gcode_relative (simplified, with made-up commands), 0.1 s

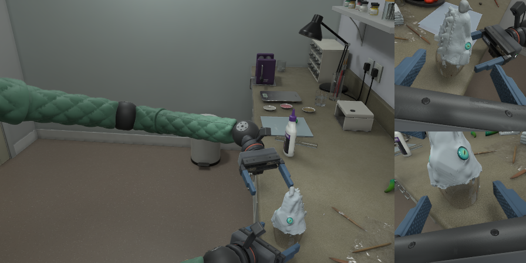R 898 477 49, 33 92 -20, 94 -34 0, 96. L 844 582 121, 64 -69 -34, -74 -67 -3, 100. Camera 1028 -187 650, -43 80 -43, 88 47 0

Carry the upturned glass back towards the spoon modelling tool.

T1 G91 G1 X-7.2 Y-19.4 Z4.2
T2 G91 G1 X4.1 Y-2.4 Z-16.8 A-1.2 B-0.5 C2.3 S99.8
